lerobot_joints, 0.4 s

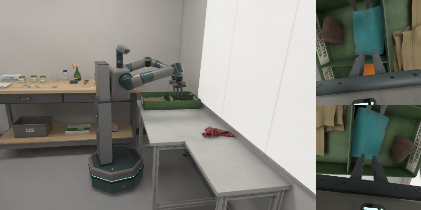R joints 110 20 -118 89 103 -63 -13, 693 -72 899, 16 7 -98, 96 -23 14, 24. L joints 106 20 -115 78 112 -62 -53, 726 66 897, 9 -20 -98, -96 23 -14, 24. Torso joints 611. Base. Camera -452 -2025 1536, 39 87 -31, 92 -40 4
{"right_j1.pos": 110.2, "right_j2.pos": 19.9, "right_j3.pos": -117.5, "right_j4.pos": 89.0, "right_j5.pos": 103.3, "right_j6.pos": -62.9, "right_j7.pos": -13.1, "right_grip.pos": 19, "left_j1.pos": 106.3, "left_j2.pos": 20.0, "left_j3.pos": -115.1, "left_j4.pos": 78.1, "left_j5.pos": 112.5, "left_j6.pos": -62.4, "left_j7.pos": -53.1, "left_grip.pos": 19, "t1.pos": 611.1, "forward.pos": 0.0, "left.pos": 0.0, "turn_left.pos": 0.0}

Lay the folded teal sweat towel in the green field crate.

{"right_j1.pos": 103.1, "right_j2.pos": 18.1, "right_j3.pos": -116.4, "right_j4.pos": 80.0, "right_j5.pos": 106.9, "right_j6.pos": -64.4, "right_j7.pos": -20.5, "right_grip.pos": 19, "left_j1.pos": 99.8, "left_j2.pos": 15.3, "left_j3.pos": -114.9, "left_j4.pos": 66.8, "left_j5.pos": 116.0, "left_j6.pos": -66.7, "left_j7.pos": -59.5, "left_grip.pos": 19, "t1.pos": 611.2, "forward.pos": -0.1, "left.pos": 0.0, "turn_left.pos": 0.0}
